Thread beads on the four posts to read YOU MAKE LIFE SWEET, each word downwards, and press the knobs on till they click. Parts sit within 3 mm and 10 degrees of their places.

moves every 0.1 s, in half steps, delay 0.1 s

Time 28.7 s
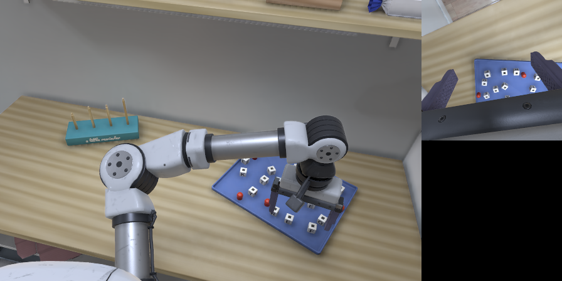C543 R551655356501600500408501538110e463620359

hold
R490496506504500498500
R476488516508502496500
R456480529516504494500
R441474539524506492500
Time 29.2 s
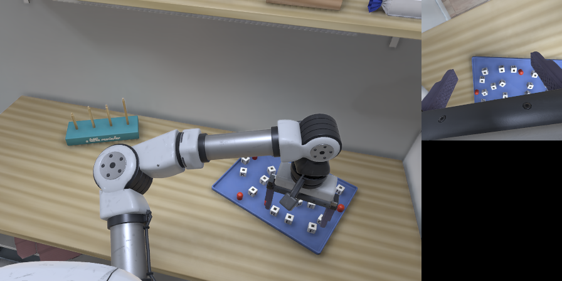C543 R546653360504600506408501539110e457620357

R433468545528506488500
R433468545528506488500
R441472541526506490500
R451476535522504492500
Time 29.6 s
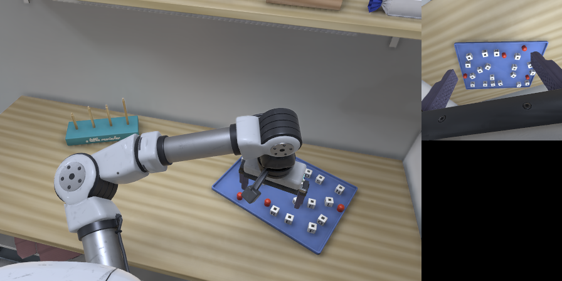C543 R533647369513596525410500544110e440621352

R460480527516504494500
R470486518510502496500
R484492510
R494498504
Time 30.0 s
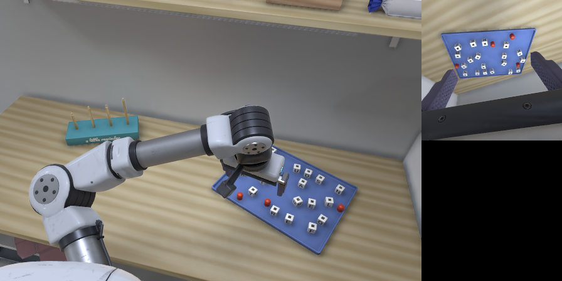C543 R526644373516593533411500545110e433623349

hold
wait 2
B501502500
B504507500
B508515500
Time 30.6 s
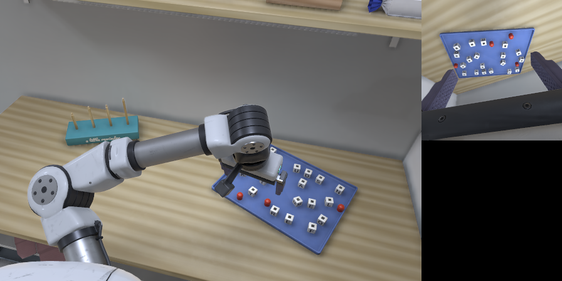C543 R526644373516593533411500545110e432623349

B511523501
B514530501
B517535501
B519539501
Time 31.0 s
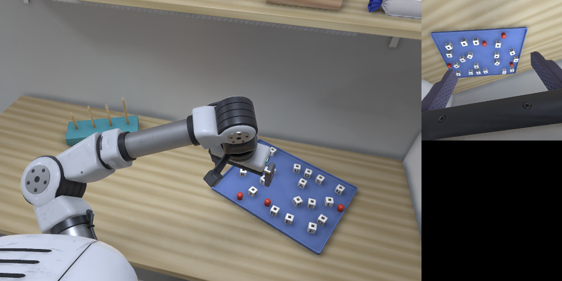C543 R518644382516593533411500545110e423623359

B520540501
B520541501
B520540501
B519537501
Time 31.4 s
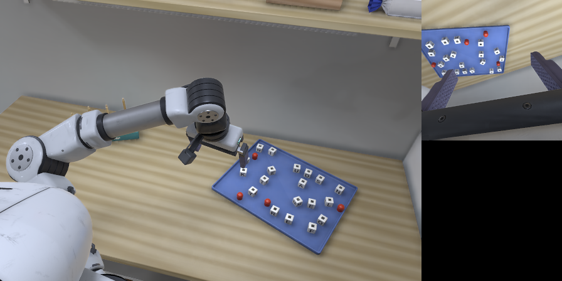C543 R505644396516593533411500545110e410623373

B517533501
B514528500
B510521500
B506514500
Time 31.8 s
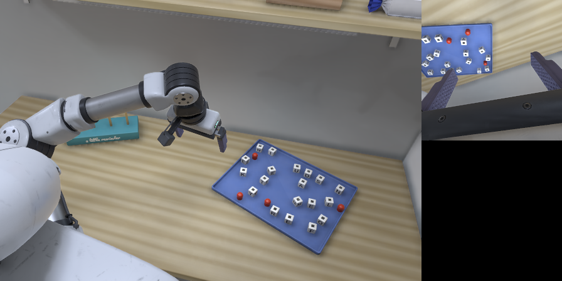C543 R495644408516593532410500545110e401623383

B503506501
hold
hold
hold
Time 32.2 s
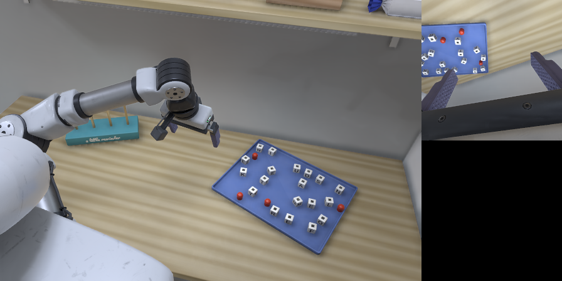C543 R493644410516593532410500544110e400623384

hold
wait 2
E499500
E488499
E471498
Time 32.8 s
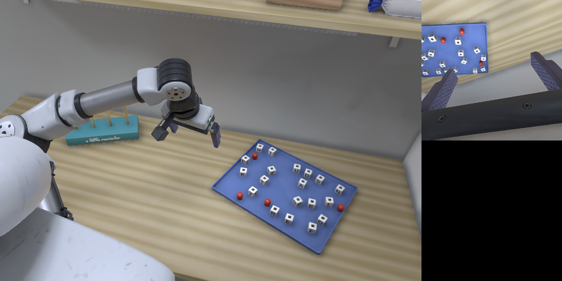C543 R493644409516593533410500544110e400623384

E459497
E464498
hold
hold
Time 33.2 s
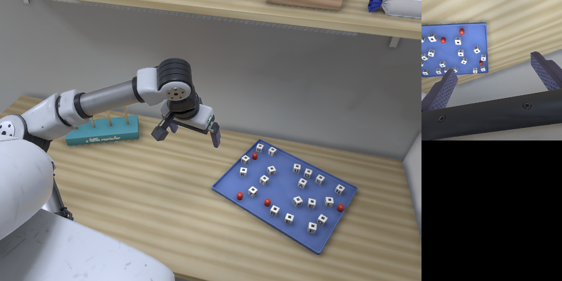C543 R493644409516593533410500544110e400623384

hold
hold
hold
hold
R515510505499488494460
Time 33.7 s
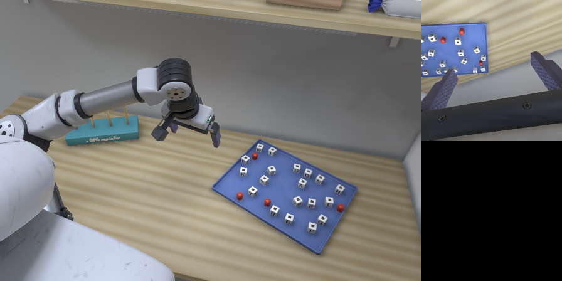C543 R493644409516593533410500544110e400623384

R531522513496474490460
R548536520493454485460
R559542526492440479460
R564546528492432475460
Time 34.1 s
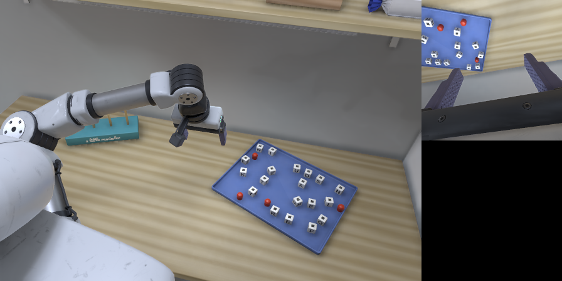C543 R502650413516593533402511516077e406622388

R566546527492430475460
R566548527490430475460
R568548527490430475460
R566548529491428473470
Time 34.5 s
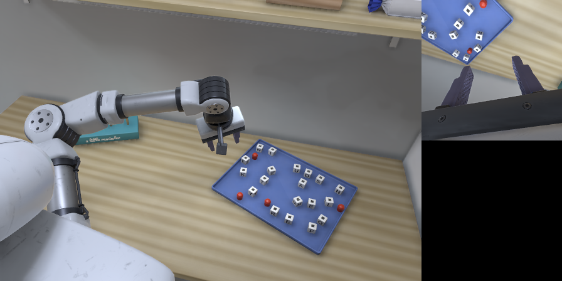C543 R516660419515593534410527466045e418622393

R566546529491428473500
R566546529491430473500
R568548527491430473500e565526521
R568548527493430473500e569532521
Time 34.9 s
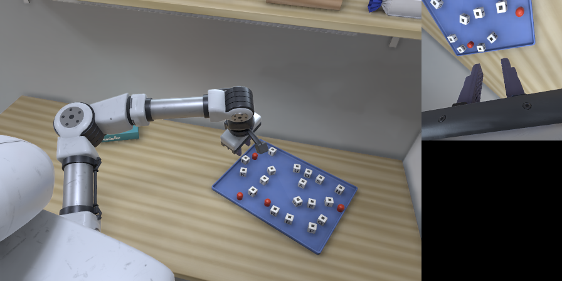C543 R530670425515593535445537425029e431626397

R566548527493430473500
R566548529491430473500
R566548529491428473500
R566546527491428473500
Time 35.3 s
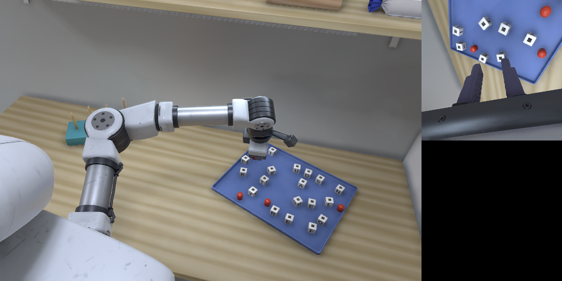C543 R544680431514592536496537407029e446632400

R566546527493430473500
R566548527493430473500
R566548527493430473500
R566548527493430471500
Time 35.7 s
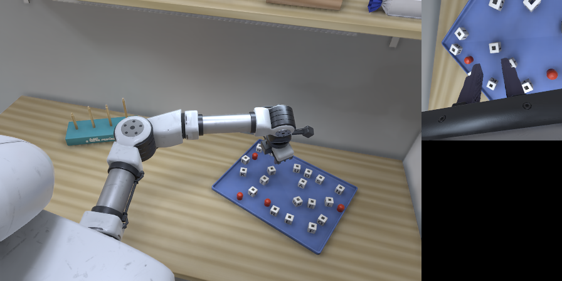C543 R557690436513592537548527416029e461639400

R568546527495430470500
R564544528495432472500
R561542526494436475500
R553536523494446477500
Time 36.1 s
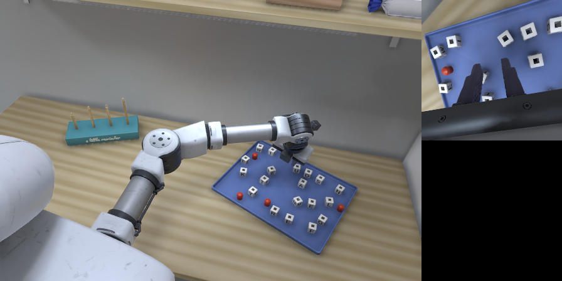C543 R572700443512592538588508453029e476647397

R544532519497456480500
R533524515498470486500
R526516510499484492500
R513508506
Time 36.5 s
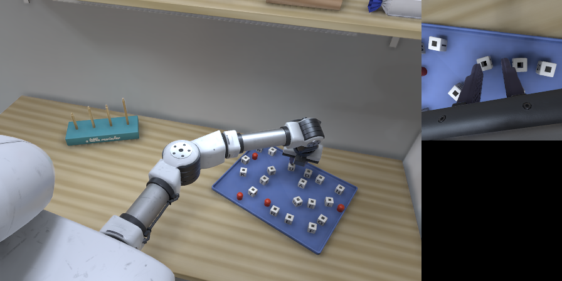C543 R578705445512591538595500470029e486651393

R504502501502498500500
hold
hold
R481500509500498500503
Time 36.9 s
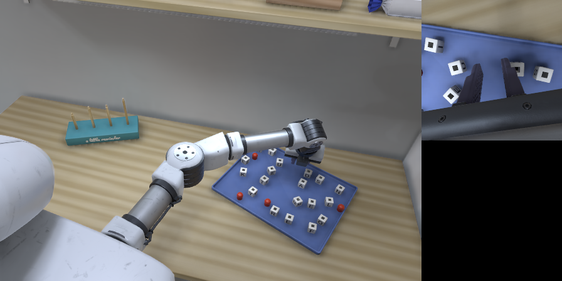C543 R579705445512591539596500471029e486651393

R461502519500496498500
R446502526500494498500
R446502526500494500500
R457500522500496500500
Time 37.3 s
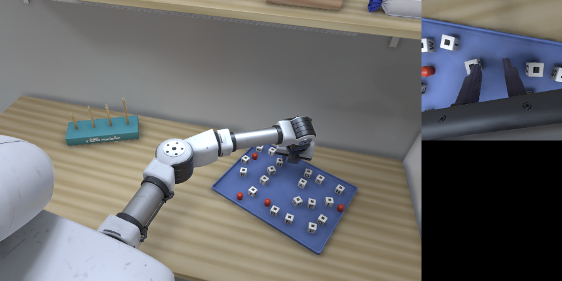C543 R569705450511591540597499474032e477651397

R470500513500496500500
R485500507
R494500503
hold
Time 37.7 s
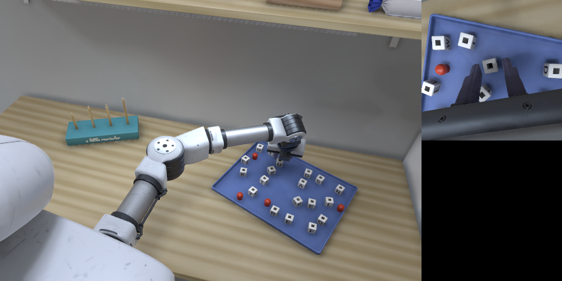C543 R565705452511591540597499476032e474651398

hold
R496510501
R494520503
R496530503
R500530502
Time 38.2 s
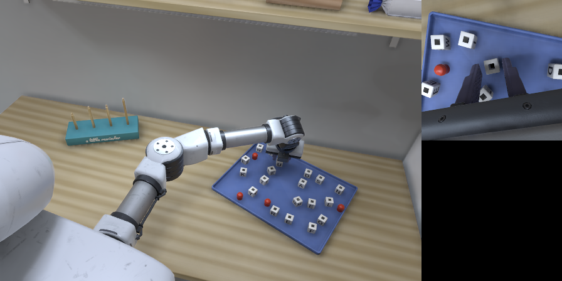C543 R565709452511591540597499476032e473653398

R500524500
R500516500
hold
hold
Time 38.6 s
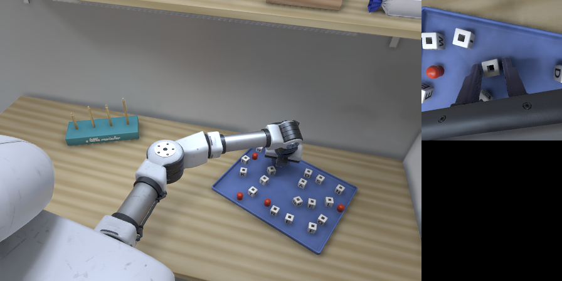C543 R565712452510591540597499476032e473655398

R500500500500500500468
hold
hold
hold
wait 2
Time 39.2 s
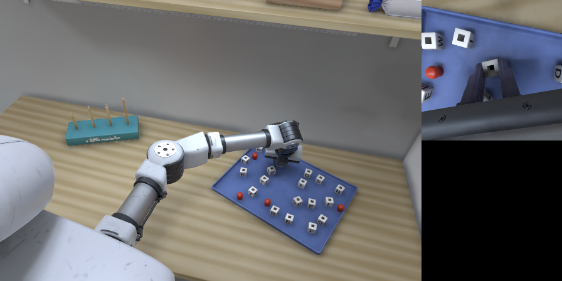C543 R565712452510591540597499476021e473655398

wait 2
R500476500
R500450500
R494432499
R482432503
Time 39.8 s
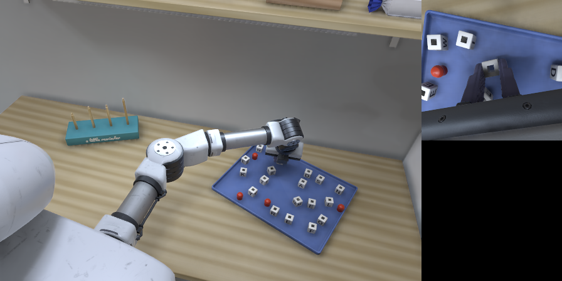C543 R565706452511591540597499476021e473650398

R453442510
R423452515500496500500
R398466520500494500500e406488518
R388474521498492500500
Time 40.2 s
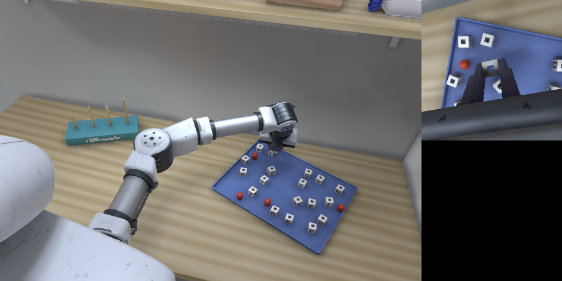C543 R553694455510591541597499477021e459645401

R386482524498492500500
R386482524498492500500
R386482524500494500500
R384482524500494500500
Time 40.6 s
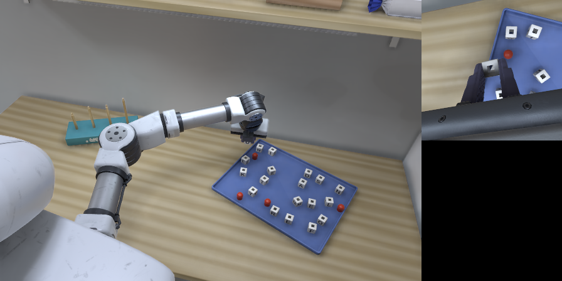C543 R529690459508591541598499483021e438644402

R384482524500492502500
R384482522498492502500
R386482522498492500500
R386482524500492500500
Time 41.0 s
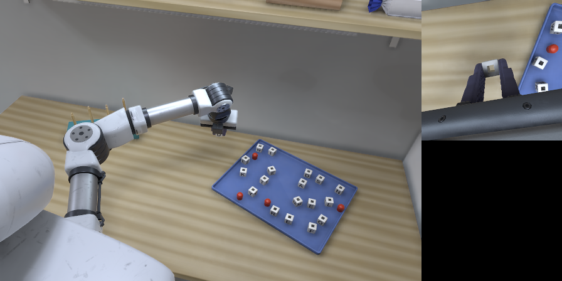C543 R505686464506591541599500488021e420642398

R384482524500492500500
R386482522500492500500
R386482522500492500500
R386482524500494500500
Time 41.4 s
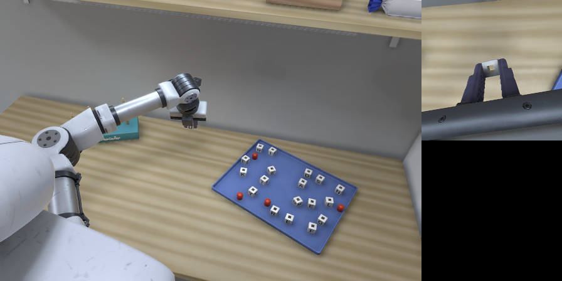C543 R481682469504591541600499493021e405641392

R384482524500494500500
R384482524500492500500e448504468
R386482522500492502500
R386482522500492502500
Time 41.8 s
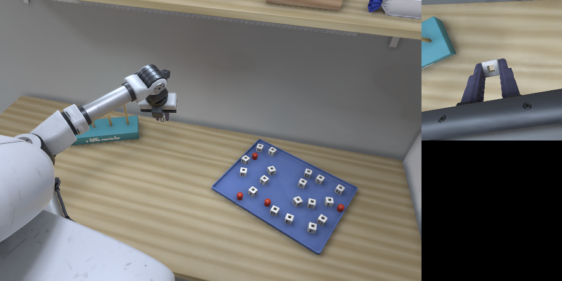C543 R454678475501591542600499499021e393641385

R386480522500492500500
R384482524500492500500
R384484524500492500500
R386484524500492500500
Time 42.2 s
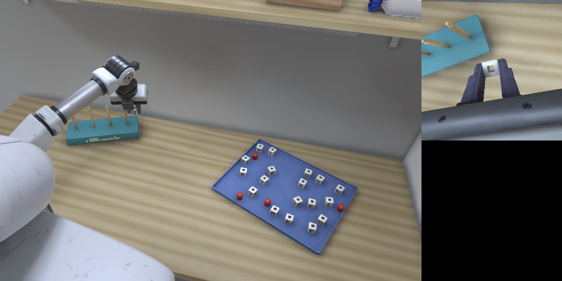C543 R434675479499591542600499504021e386640379

R384484522500492500500
R384486522500492502500
R384490522500492502500
R386496524500494500500
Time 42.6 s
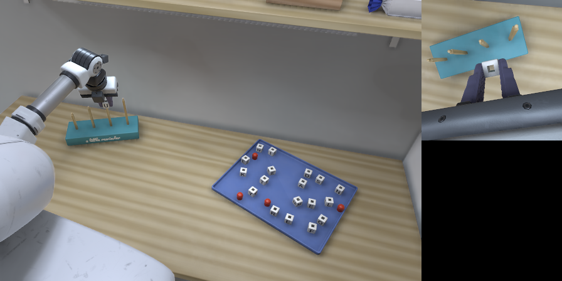C543 R409672484496591541600500509021e383639376

R388506523500492500500
R396518520500492500500
R418534516502494502500
R439544513502496502500
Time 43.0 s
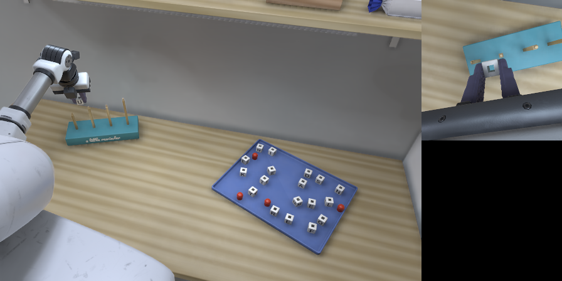C543 R387674488495591541599499515021e383641376

R463542508
R478530504
R492518501
hold
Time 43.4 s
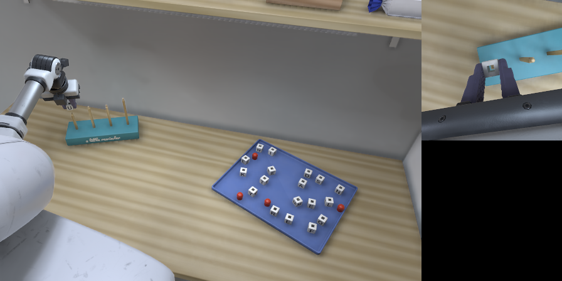C543 R380681490493591542599500516021e382645377

hold
hold
hold
R502508498
R503518495
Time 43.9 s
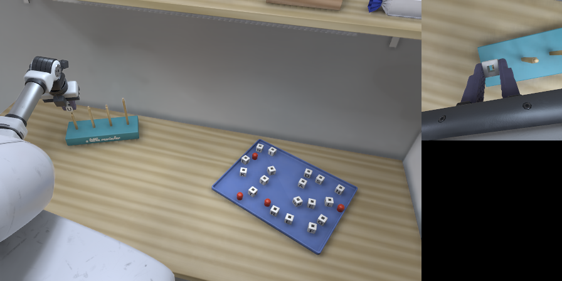C543 R380682490493591542599500516021e382645376

R503522495
R502520498
R500520500
R500518502
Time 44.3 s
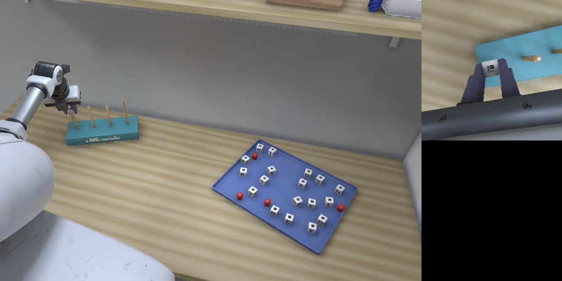C543 R380687489493591542599500516021e381647375

R500510500
hold
R500500500
hold
R500504500
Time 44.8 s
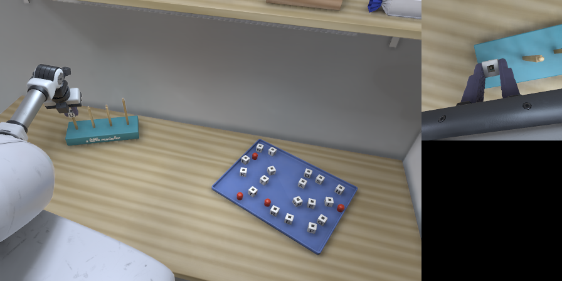C543 R380688489493591542599500516021e381648375

R500518500
R500538500
R500556500
R500564500
